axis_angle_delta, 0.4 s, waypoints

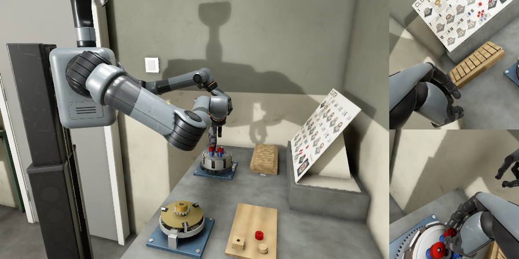R 519 72 121, 1 0 -100, 22 98 0, 16, tips 17 31 123, 25 63 125, 6 64 124, -13 41 67. L 625 254 204, 0 1 -100, -86 51 0, 13, tips 17 -32 124, 25 -62 124, 6 -61 124, -13 -40 66. Base. Camera 193 -963 524, 22 93 -30, 97 -23 -1

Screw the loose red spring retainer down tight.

right position: 0.1 0.1 -0.1; rotation: 0.24 0.17 0.96 1.6; gripper: 0.0; thumb: 0.0 0.8 -0.2; index: 0.0 -0.4 -0.1; middle: 0.0 -0.4 -0.1; ring: 0.0 0.0 -0.4
left position: 0.0 0.0 0.0; gripper: 1.3; thumb: 0.0 0.0 0.0; index: 0.0 0.0 0.0; middle: 0.0 0.0 0.0; ring: 0.0 0.0 0.0
base: 0.0 0.0 0.0
